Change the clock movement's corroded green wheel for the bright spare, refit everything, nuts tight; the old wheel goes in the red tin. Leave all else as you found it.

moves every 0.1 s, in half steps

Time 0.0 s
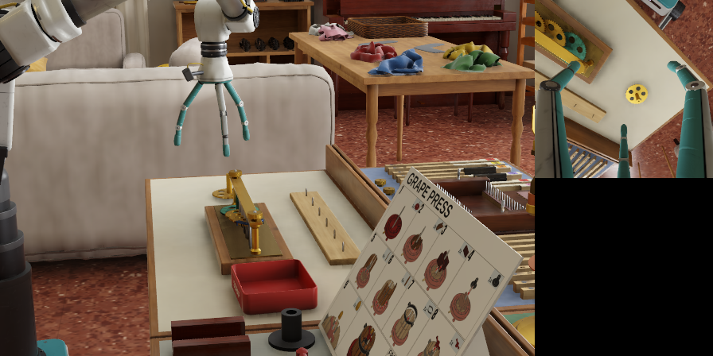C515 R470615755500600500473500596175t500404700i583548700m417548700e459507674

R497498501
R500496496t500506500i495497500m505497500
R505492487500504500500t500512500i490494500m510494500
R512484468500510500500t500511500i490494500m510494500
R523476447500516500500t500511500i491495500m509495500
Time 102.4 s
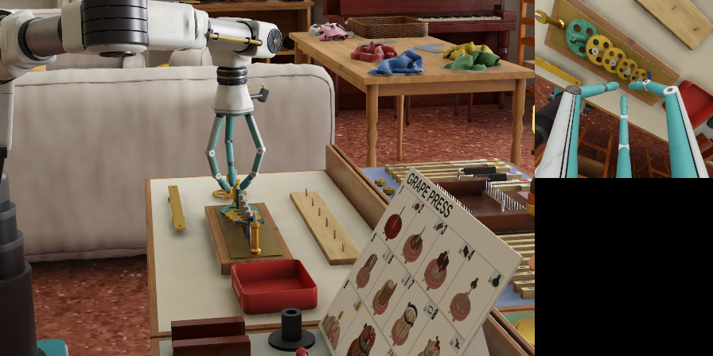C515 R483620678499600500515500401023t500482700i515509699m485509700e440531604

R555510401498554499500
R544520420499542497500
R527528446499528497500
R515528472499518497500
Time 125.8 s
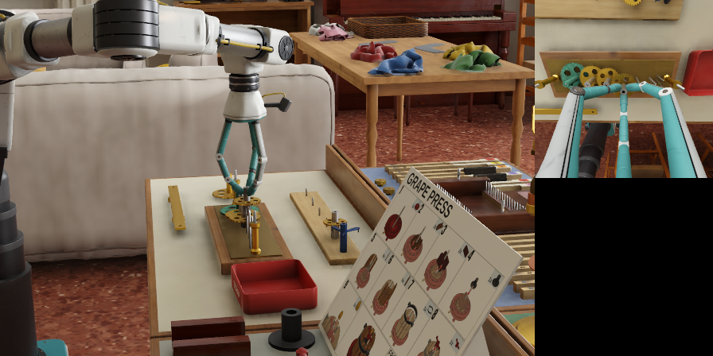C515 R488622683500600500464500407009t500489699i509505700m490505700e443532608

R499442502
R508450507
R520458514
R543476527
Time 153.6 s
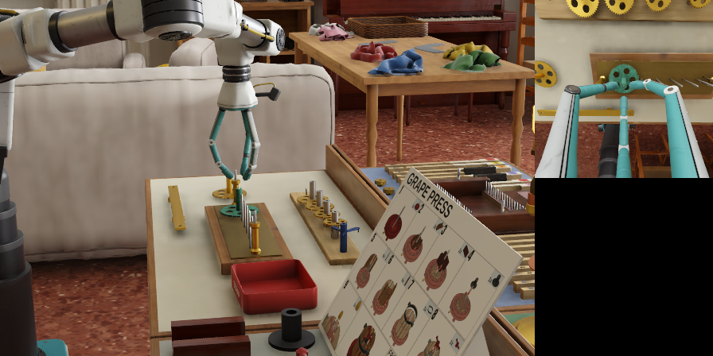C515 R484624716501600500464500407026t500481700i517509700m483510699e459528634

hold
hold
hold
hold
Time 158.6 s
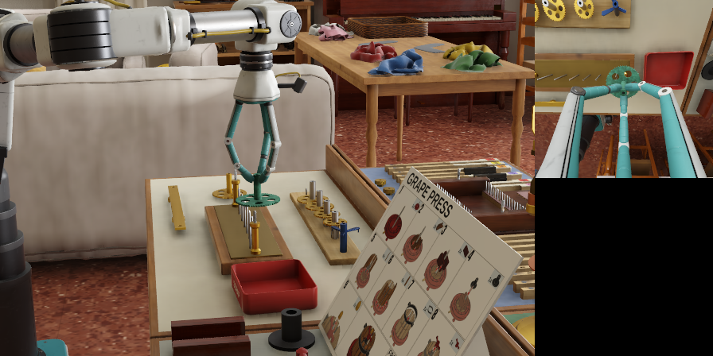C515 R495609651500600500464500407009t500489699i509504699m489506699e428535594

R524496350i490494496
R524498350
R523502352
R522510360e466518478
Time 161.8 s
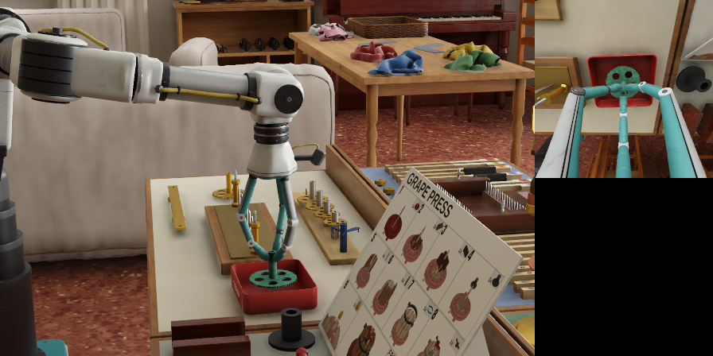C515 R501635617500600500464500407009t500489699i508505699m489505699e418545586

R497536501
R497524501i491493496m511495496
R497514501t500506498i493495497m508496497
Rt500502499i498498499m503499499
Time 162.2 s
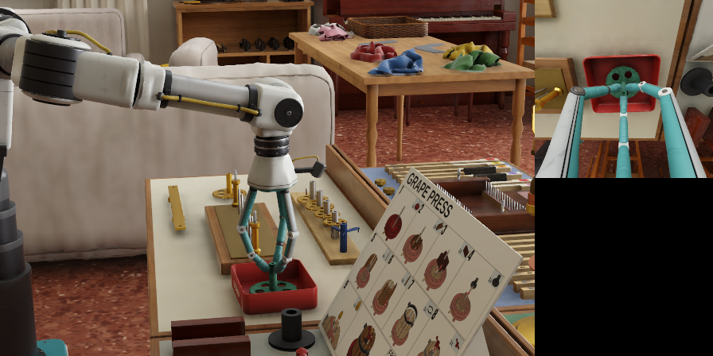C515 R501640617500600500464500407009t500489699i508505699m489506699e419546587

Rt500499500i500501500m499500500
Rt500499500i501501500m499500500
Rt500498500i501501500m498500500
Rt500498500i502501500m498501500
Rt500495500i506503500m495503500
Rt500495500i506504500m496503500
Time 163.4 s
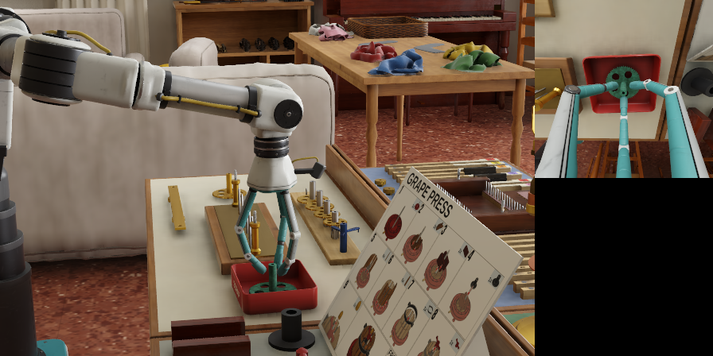C515 R501640617500600500464500407026t500481699i517510700m483510699e419546587

R497454503
R497438503
R496418509
R494404521
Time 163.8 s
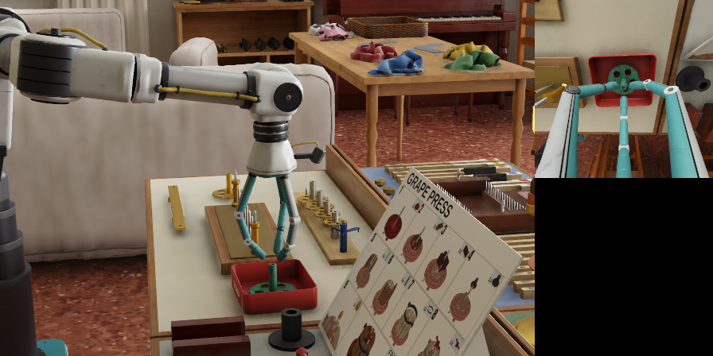C515 R501632617501600500464500407026t500481699i517510700m483510699e418545586

R489412551
R483432583
R477458614
R474478634e544478526
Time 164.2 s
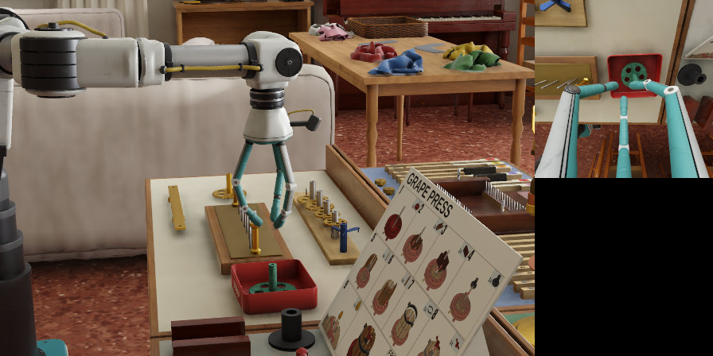C515 R500620628501600500464500407026t500481699i517510700m483510699e419543587

R472490646e552474533
R472494650e559472542
R469496651e563474548
R469496651e565474553
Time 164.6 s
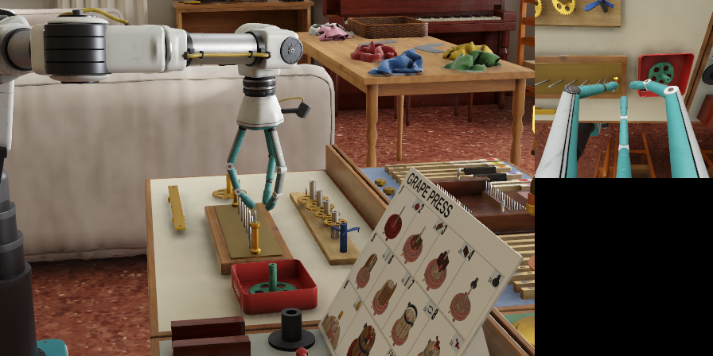C515 R496620650500600499464500407026t500481699i517510700m483510699e428539593

R469496651e569474561
R469498651e570474568
R470498649e572478575
R469498651e573476584
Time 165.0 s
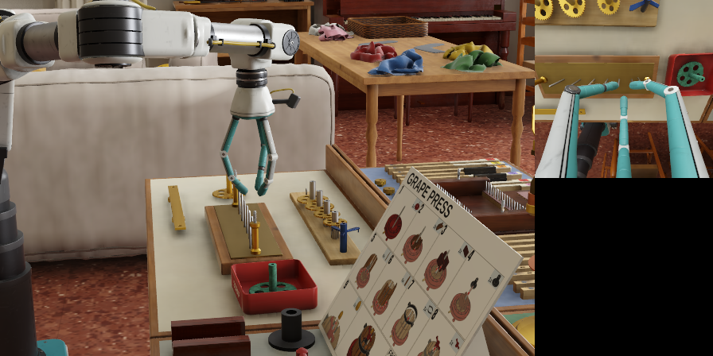C515 R492619674500600499464500407026t500481699i517510700m483510699e439534604

R469498651e569478587
R471498652e569478598
R469498651
R469498651
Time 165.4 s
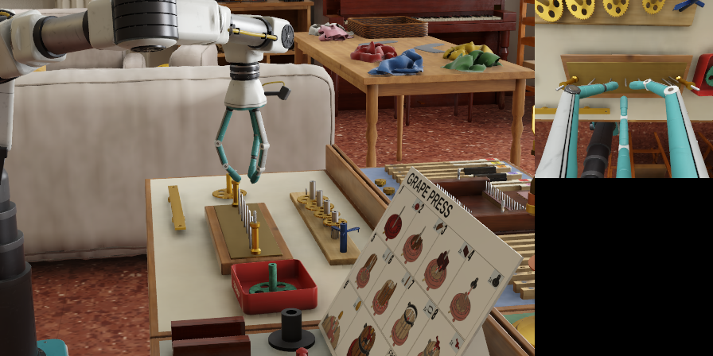C515 R488619698500600499464500407026t500481699i517510700m483510699e451530619

R470498649
R472498650e554490622
R471498652e547490623
R469498651e541494627
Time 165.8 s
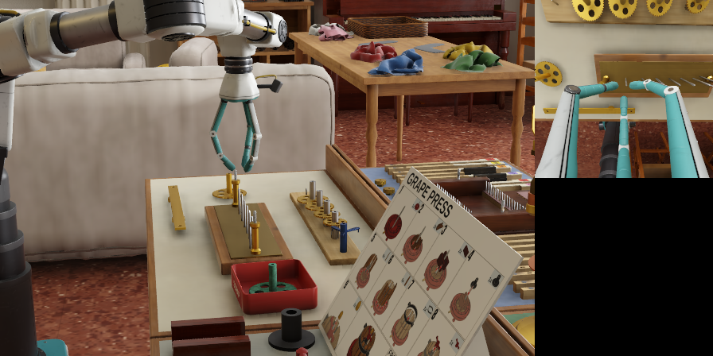C515 R484619721500600499464500407026t500481699i517510700m483510699e460528638

R469498651e534498629
R469496651e527500630
R469498651e521506635
R472498650e514510636
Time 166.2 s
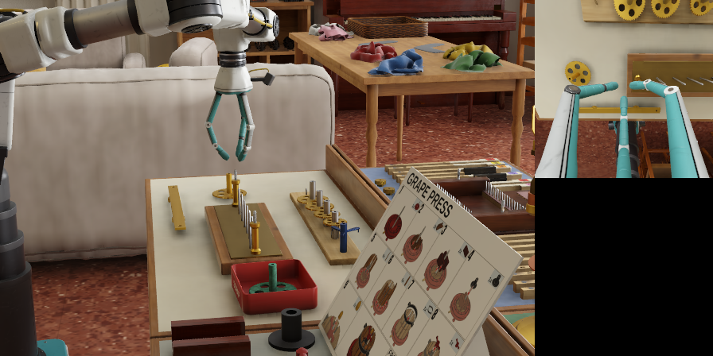C515 R480619745500600499464500407026t500481699i517510700m483510699e465527660

R471498652e506512635
R470500649e497512634
R471516635e493522628
R476536617e491532612
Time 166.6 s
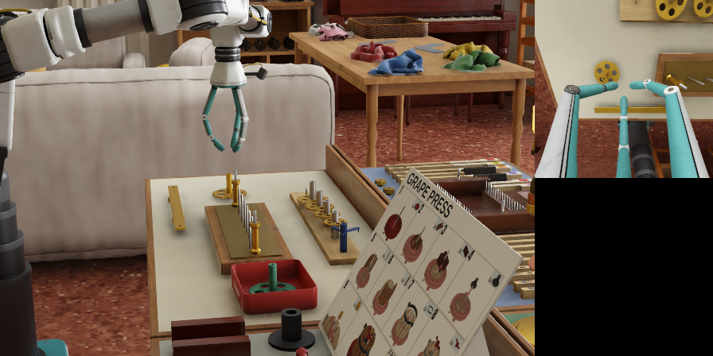C515 R477620768500600499464499407026t500481699i517510700m483510699e466529682

R483554582
R489566550
R493560523
R496546509
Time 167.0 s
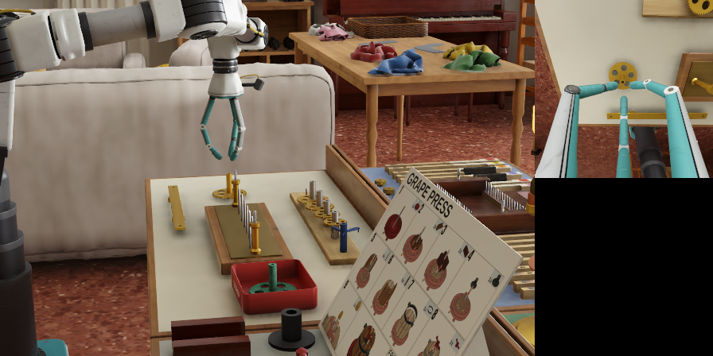C515 R475629778500600499464499407026t500481699i517510700m483510699e465535692

R497528503
R497516501
hold
hold
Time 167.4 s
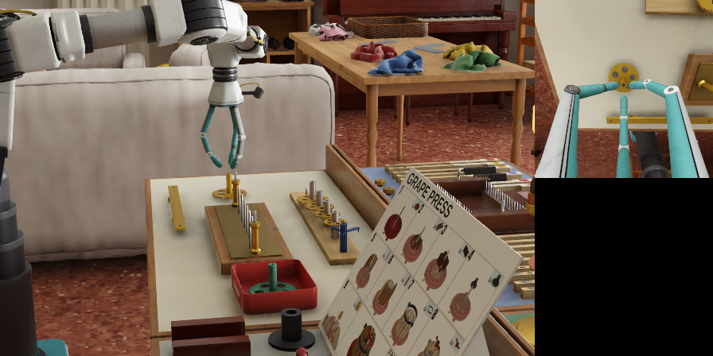C515 R475633779500600500464500407026t500481699i517510700m483510699e465537693

R497500501
hold
hold
R499510502
R501522503
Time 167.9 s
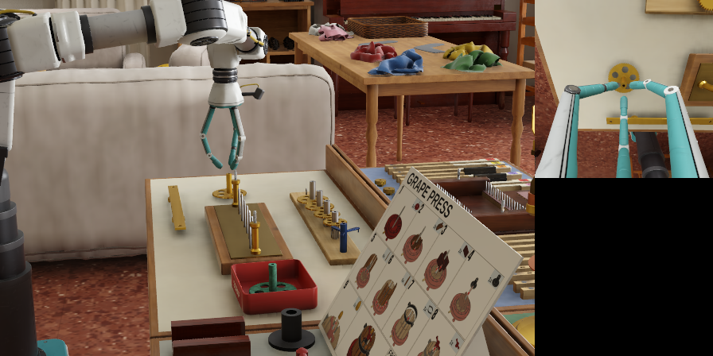C515 R475634779500600500464500407026t500481699i517510700m483510699e466537693

R501534503
R501538503
R499532502500500500500
R500522500
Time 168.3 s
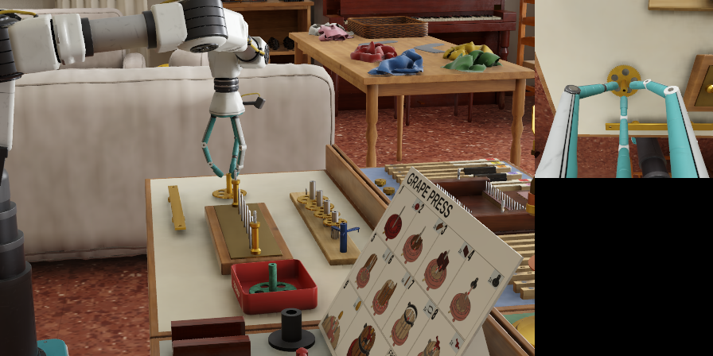C515 R475640779500600500464500407026t500481699i517510700m483510699e466540694

R500512500
hold
hold
Rt500502500i497498500m502499500
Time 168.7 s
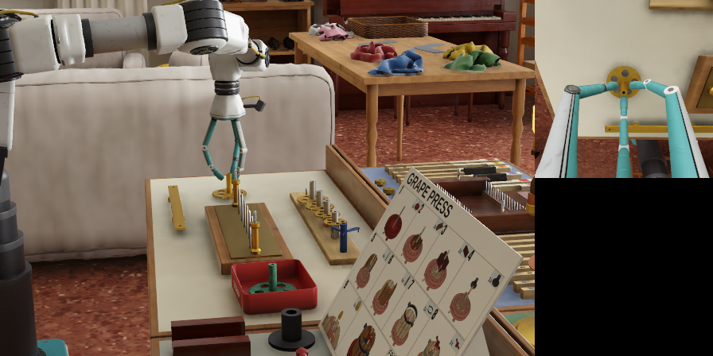C515 R475641779500600500464500407025t500481699i516510700m483510699e466542694

Rt500504500i495497500m504498500
Rt500504500m504498500
Rt500504500i495497500m504498500
Rt500504500i495497500m504498500
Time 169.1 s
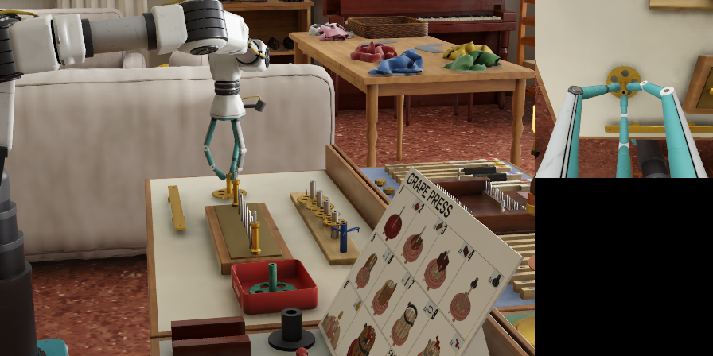C515 R475641779500600500464500407013t500487699i510506700m488507699e466542694

Rt500504500i495497500m504497500
Rt500504500i499500499m500499500
Rt500502499i495498498m503498498
R497498501t500506498i490494496m509495497
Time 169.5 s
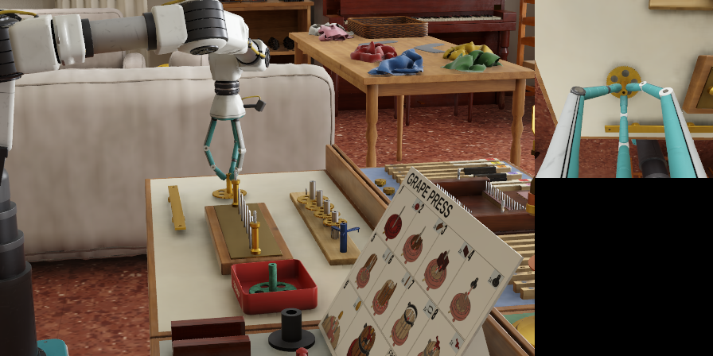C515 R475641779500600500464500407011t500489699i509506700m489506699e466542694

Rt500507497i488492495m512494495
hold
Rm510494496
Ri489494496
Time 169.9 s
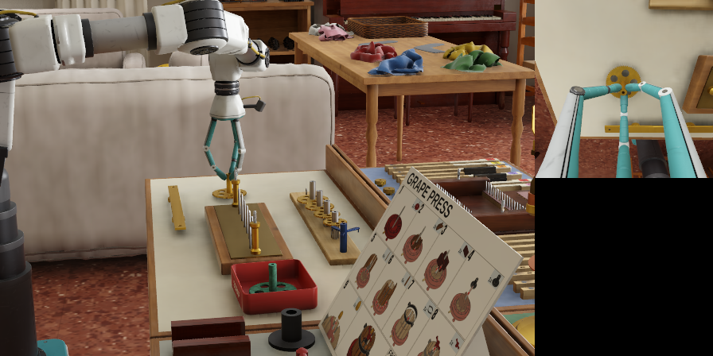C515 R475641779500600500464500407009t500489699i508505699m490506699e466542694

hold
hold
R497488501
R497476501
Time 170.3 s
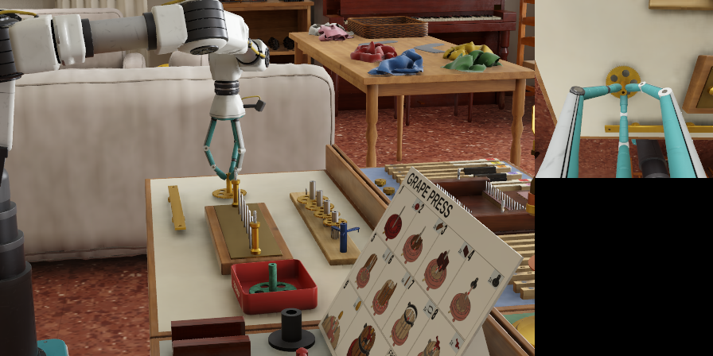C515 R475641779500600500464500407009t500489699i508505700m490506699e466541694

R497462501
R497448501t500508497i491493496
R497424501
R498400499
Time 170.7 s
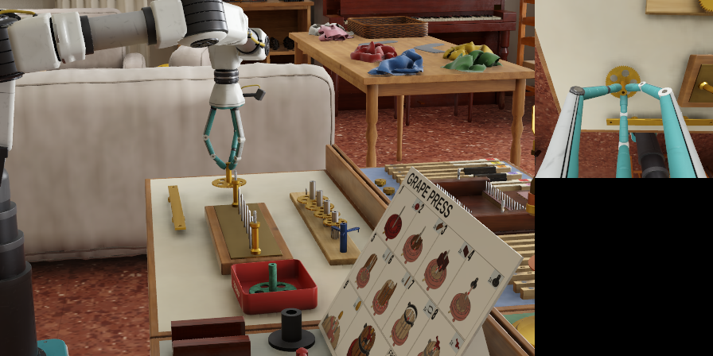C515 R475633779500600500464500407009t500489699i508505700m490506699e466538693

R498376495
R499366487e492432476
R503382458e495434451
R509410426
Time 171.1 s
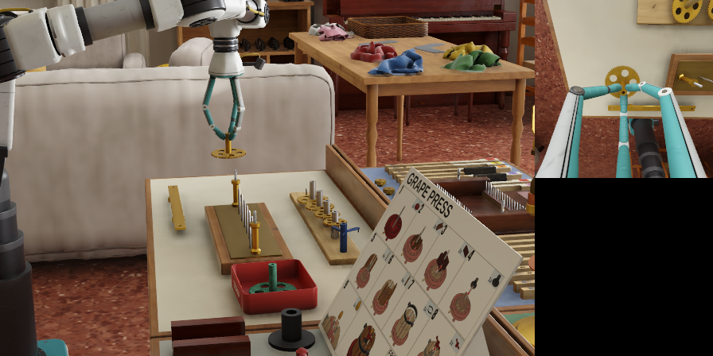C515 R476614775500600500464500407009t500489699i508505700m490506699e465527689

R512446391
R517470367
R518486355
R519492351
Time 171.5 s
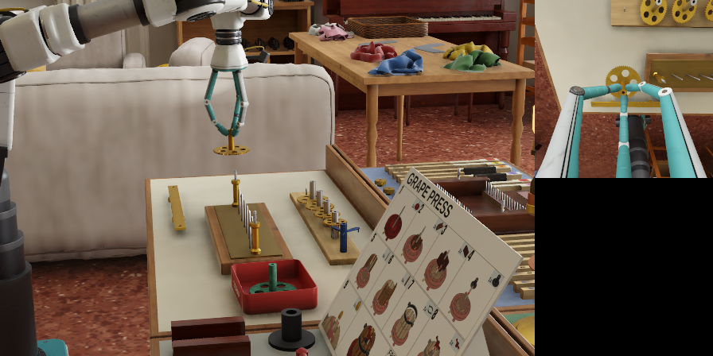C515 R479609755500600501464501407009t500489699i508505700m490506699e465523670

R517496350e487502358
R519498351e480504364
R517498352e472508363
R516500358e468514372
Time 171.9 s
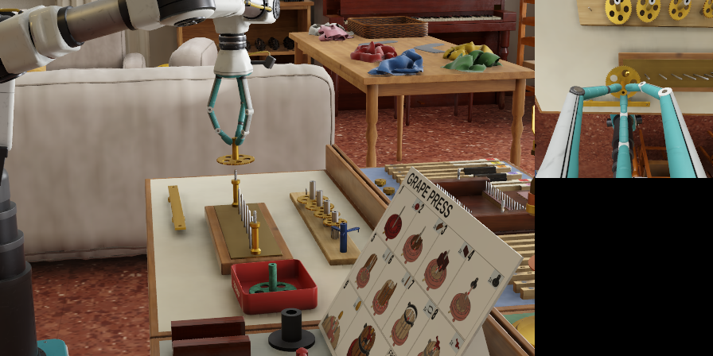C515 R482609731500600501464501407009t500489699i508505700m490506699e462523648

R515516379e469518392
R510532407i491492496m510495497
R505540444
R502538473
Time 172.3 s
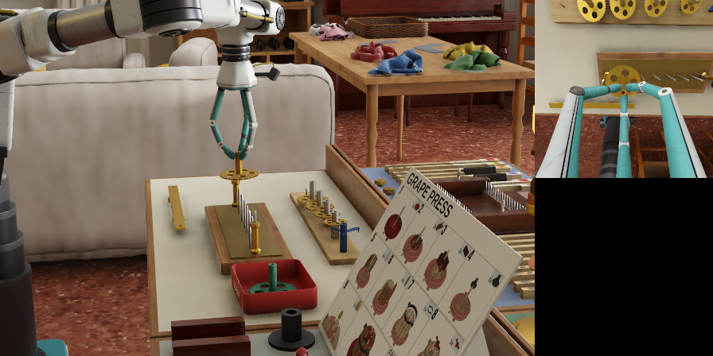C515 R484614717500600500464500407009t500489699i508504700m490506699e458526633

R499528491
R496516499
hold
hold
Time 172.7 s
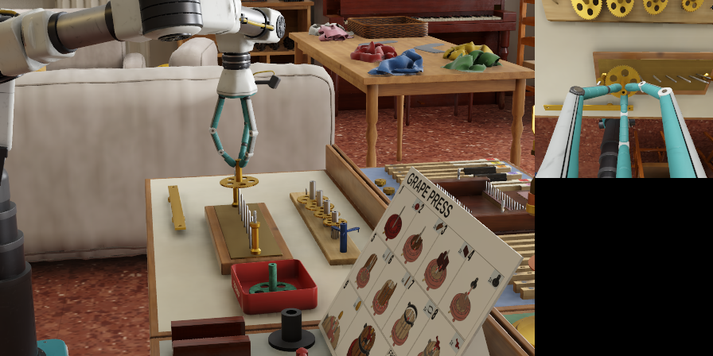C515 R484617716500600500464500407009t500489699i509504700m490506699e458528632

R497498501
hold
hold
R498498499m509493496
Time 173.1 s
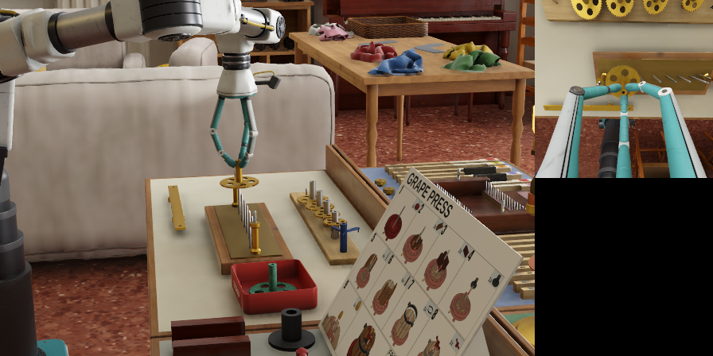C515 R484617716500600500464500407009t500489699i509504700m490506699e458528632

R497500497
R497504497
R496506499
R497510501
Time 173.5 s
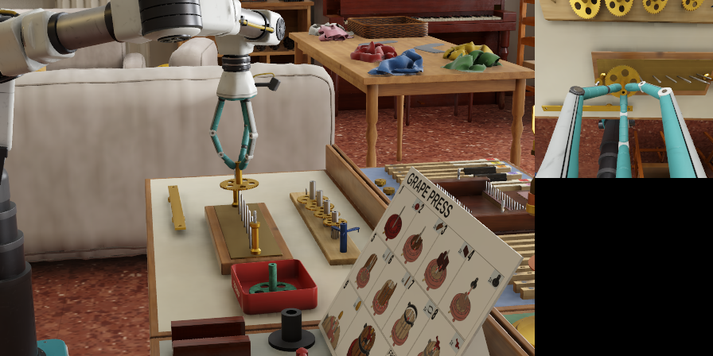C515 R484618715500600500464500407009t500489699i508504700m490505699e458528632

R497510501
R497508501
R497506501
hold
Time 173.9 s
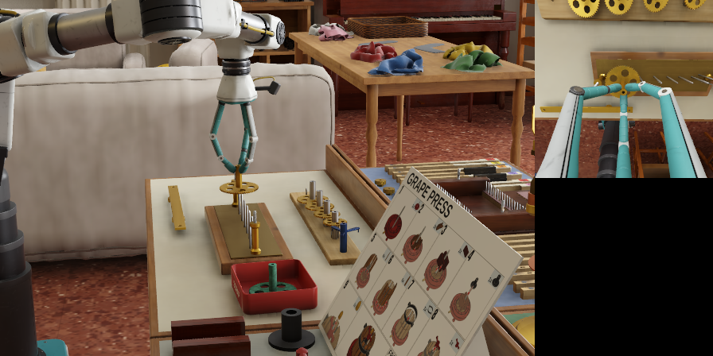C515 R484620715500600500464500407009t500489699i508504700m490505699e458529632

hold
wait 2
R497504501
R499512504
R499526504
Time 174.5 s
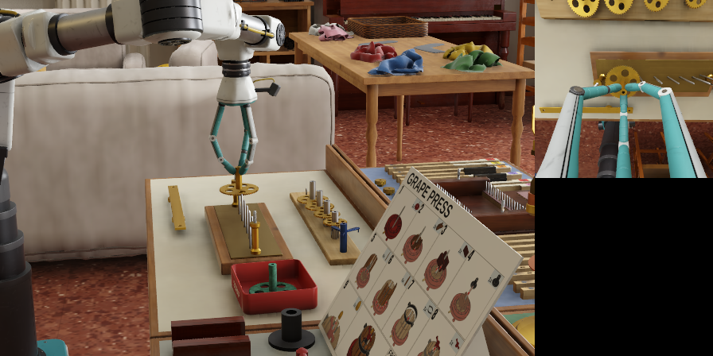C515 R484621715500600500464500407009t500489699i508504700m490505699e458530632

R499538504
R497544501
R497546501
R497540501
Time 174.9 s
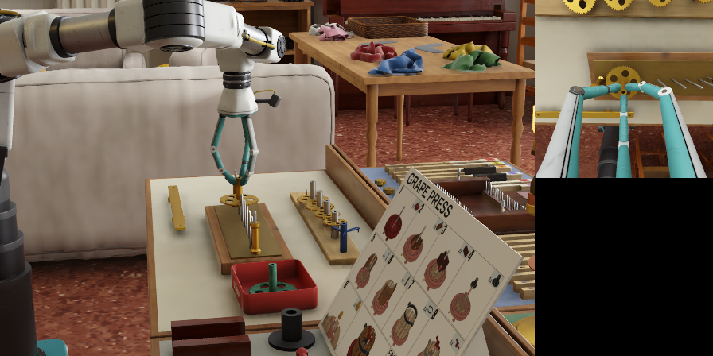C515 R484628716500600500464500407009t500488699i508504700m490505699e459533633

R497532501
R499520502
R497512501t500506498i493495497m508496497
R497506501t500502499i498498499m503499499
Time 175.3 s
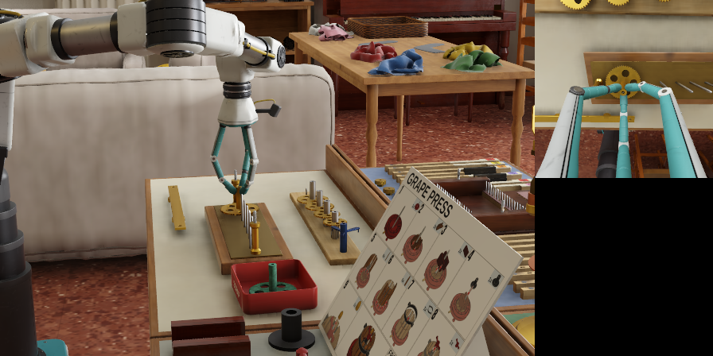C515 R484632716500600500464500407009t500488699i508504700m490506699e460535634

Rt500499500i501500500m499500500
Rt500499500i501501500m499500500
Rt500498500i502501500m498501500
Rt500498500i502501500m498501500
Rt500495500i506503500m496503500
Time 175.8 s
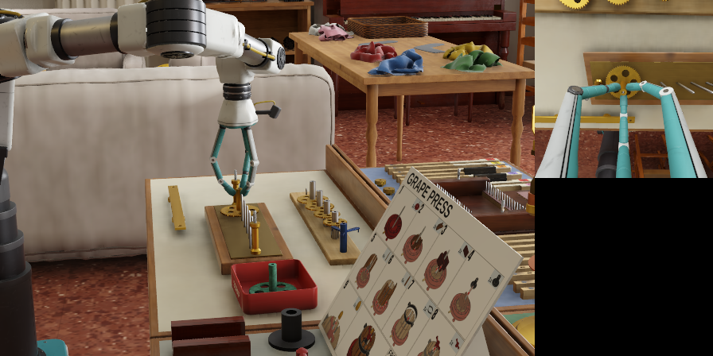C515 R484633716500600500464500407015t500485699i511506700m487507700e460535634

Ri506504500
Rm497502500
hold
hold
hold
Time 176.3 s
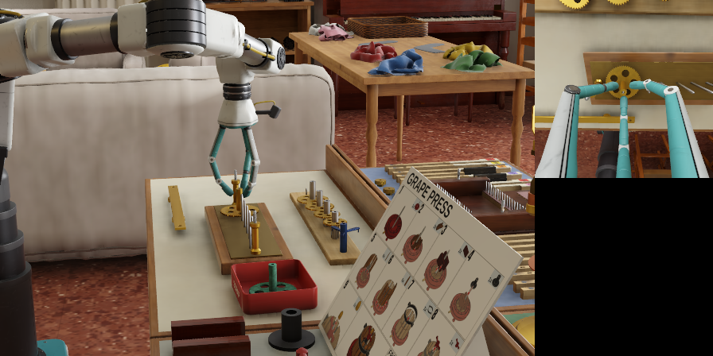C515 R484633716500600500464500407026t500481699i517510700m483510700e460535634

R497486501
R497472501e496486494
R499452502e494474498
R502440505e494474498
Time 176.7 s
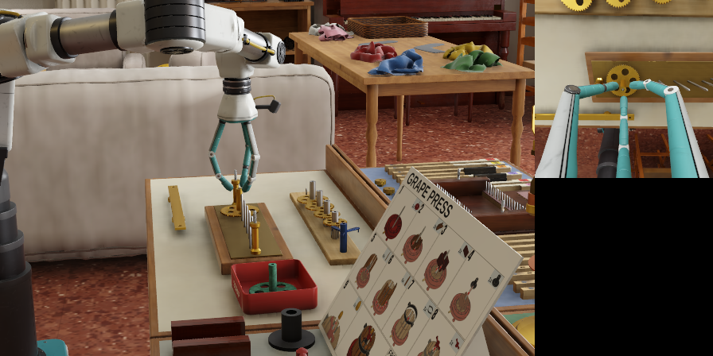C515 R484629716500600500464500407026t500481699i517510700m483510700e460534633

R518430515e498472510
R538432530
R566452551
R591480570
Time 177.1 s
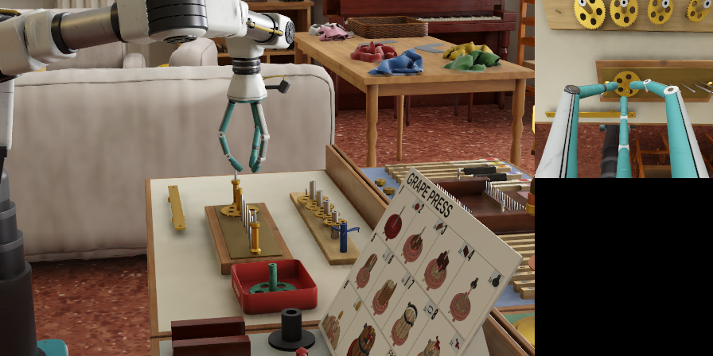C515 R491620720500600500464500407026t500481699i517510700m483510700e460529637

R609504583
R620516589
R621522592
R619522591
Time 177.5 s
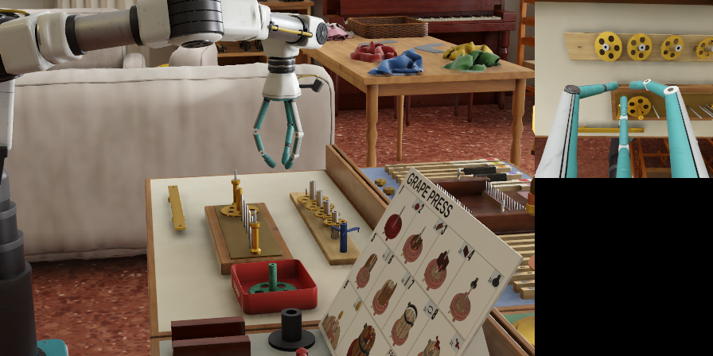C515 R510622734499600500464499407026t500481699i517510700m483510700e466533655

R606526582
R589528569
R561530547
R535530526
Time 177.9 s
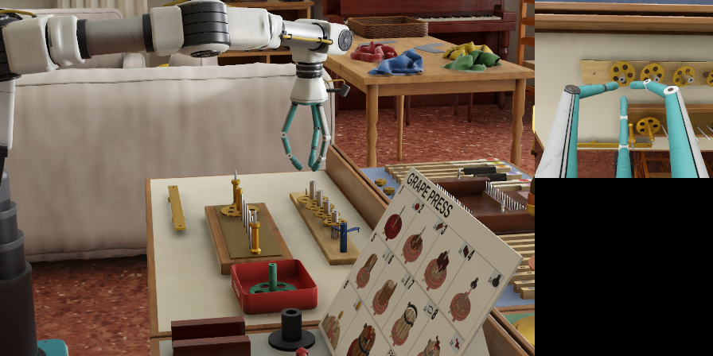C515 R523627744499600500464499407026t500481699i517510700m483510700e468540674

R515524512
R505518504
hold
hold
